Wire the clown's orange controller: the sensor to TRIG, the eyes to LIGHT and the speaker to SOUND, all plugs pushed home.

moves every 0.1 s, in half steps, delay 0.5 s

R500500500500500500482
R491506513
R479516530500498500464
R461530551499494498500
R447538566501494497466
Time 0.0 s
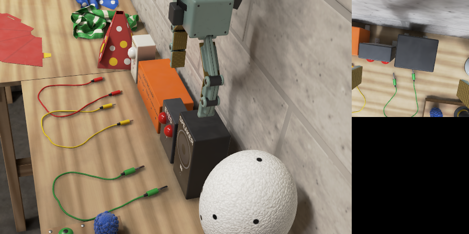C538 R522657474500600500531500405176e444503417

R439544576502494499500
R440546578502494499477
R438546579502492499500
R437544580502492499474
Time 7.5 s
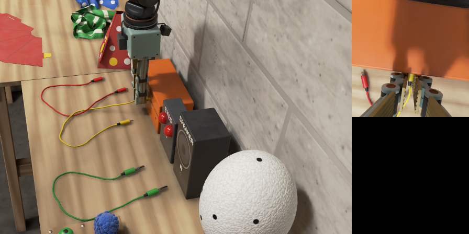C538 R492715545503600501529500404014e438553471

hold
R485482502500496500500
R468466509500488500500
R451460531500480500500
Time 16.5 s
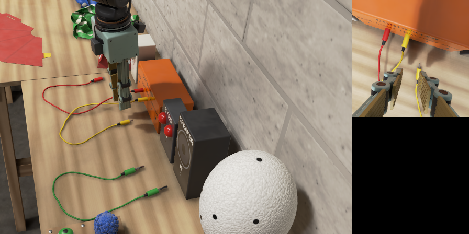C538 R480709530510599507547501412034e430533463

hold
hold
R497520499
R497538499500500500490
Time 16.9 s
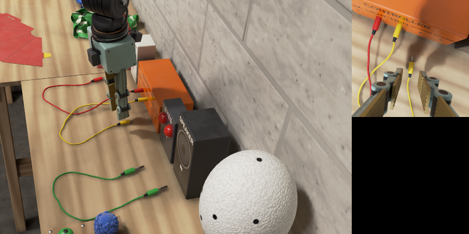C538 R479712526510599506549501413034e431532463

R500546500
R500540500
R500532500
R500524500
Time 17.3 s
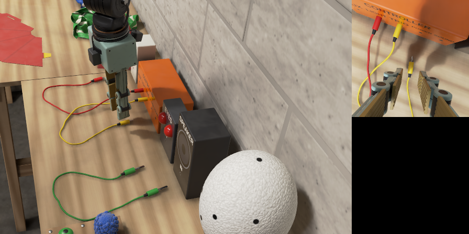C538 R479712525510599506550500413034e431533463

R500510500
hold
R500506500500502500490
R500506500500502500490
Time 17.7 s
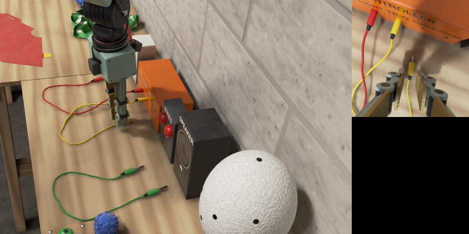C538 R479720525510599506550500413024e433539466

R500506500500500500490
R500506500502500499483
hold
R500504500500500500500
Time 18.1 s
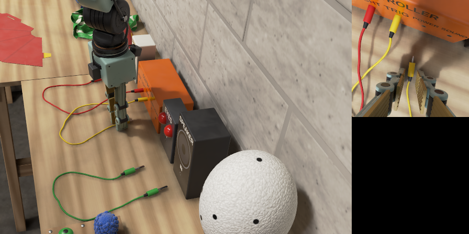C538 R479723525510599506550500413024e434540467

hold
hold
R498484504
R498462508
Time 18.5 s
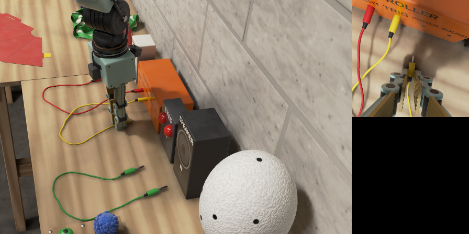C538 R479723525510599506549500413011e434541467

R497434514500502500500
R495422522500506500500
R490426544498508501500
R483438567498510501500
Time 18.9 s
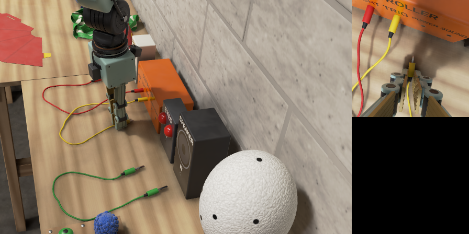C538 R479723525510599506549500413010e434541467

R479466587498510501500
R472486595500510500500
R474502601502510499500
R471504601502510499500
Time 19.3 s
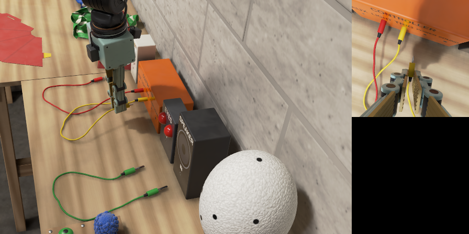C538 R478708530510599506547501412010e430533464

R471504601503508498500
R474510599504508500500
R480528593504508500500
R488550583504508500500
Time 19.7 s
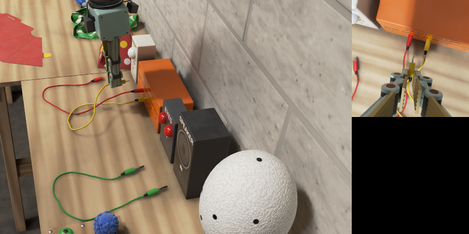C538 R473702548509600503540499408010e423535470

R504560563
R525554543
R535532525506500499500
R532514513
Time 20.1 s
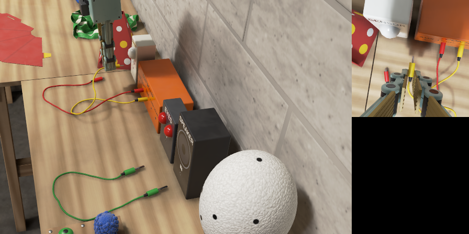C538 R467703570510600501533498406010e418548481

R519500504
hold
hold
hold
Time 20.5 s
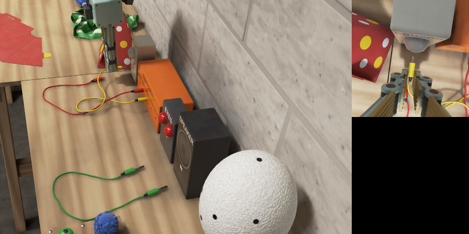C538 R469714582510600501530498405010e418566489

R503502501
R507502503
R509502504
R511502503
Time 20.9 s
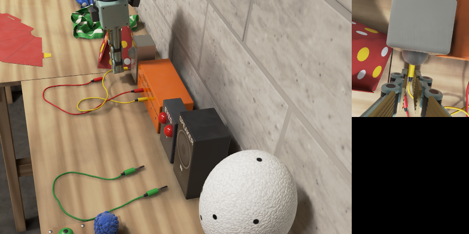C538 R473714583510599503530500405010e420569489

R514500503
R515500505502500499500
R516500507
R518500505501500497500
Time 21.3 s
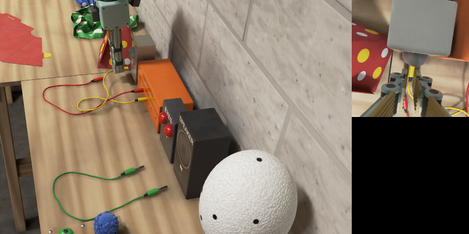C538 R473715584510599503530500405010e420570490

R520500506502500496500
R521500508
R519500507
R515500505502500496500
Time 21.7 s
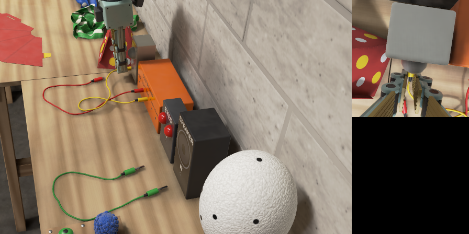C538 R476715584510599503530500405011e422572490

hold
hold
R510500505502500499500
R507500503500500500500
